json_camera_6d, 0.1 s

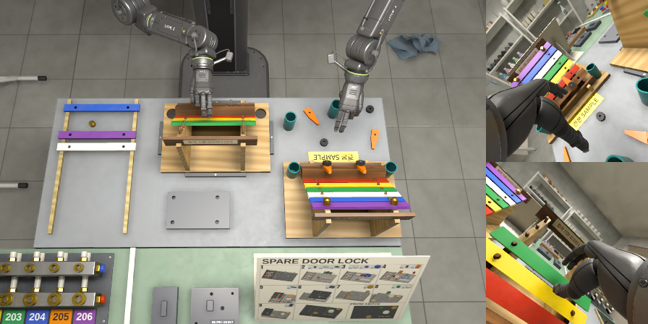R -103 -149 1200, -1 84 55, 2 55 -84, 36, tips 13 14 104, 19 63 105, 5 63 105, -8 34 55, -18 33 50. L 285 -139 1213, -1 43 90, 19 -89 42, 81, tips 13 11 103, 20 -89 104, 6 -90 105, -8 -33 56, -18 -33 50. Base. Camera 1246, 0 -34 -94
{"right": {"position": [-0.103, -0.149, 1.200], "rotation": [1.000, -0.004, 0.023, 0.022, 0.546, -0.838], "gripper": 0.036, "thumb": [0.013, 0.014, 0.104], "index": [0.019, 0.063, 0.105], "middle": [0.005, 0.063, 0.105], "ring": [-0.008, 0.034, 0.055], "little": [-0.018, 0.033, 0.050]}, "left": {"position": [0.285, -0.139, 1.213], "rotation": [-0.981, -0.177, 0.076, 0.192, -0.886, 0.421], "gripper": 0.081, "thumb": [0.013, 0.011, 0.103], "index": [0.020, -0.089, 0.104], "middle": [0.006, -0.090, 0.105], "ring": [-0.008, -0.033, 0.056], "little": [-0.018, -0.033, 0.050]}, "base": [0.000, 0.000, 0.000]}

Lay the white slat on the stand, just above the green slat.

{"right": {"position": [-0.165, -0.162, 1.214], "rotation": [1.000, -0.003, 0.023, 0.021, 0.546, -0.837], "gripper": 0.037, "thumb": [0.013, 0.015, 0.104], "index": [0.019, 0.063, 0.105], "middle": [0.005, 0.063, 0.105], "ring": [-0.008, 0.034, 0.056], "little": [-0.018, 0.033, 0.050]}, "left": {"position": [0.285, -0.139, 1.213], "rotation": [-0.981, -0.176, 0.078, 0.192, -0.887, 0.420], "gripper": 0.081, "thumb": [0.013, 0.010, 0.103], "index": [0.020, -0.089, 0.104], "middle": [0.006, -0.090, 0.105], "ring": [-0.008, -0.033, 0.056], "little": [-0.018, -0.033, 0.050]}, "base": [0.000, 0.000, 0.000]}
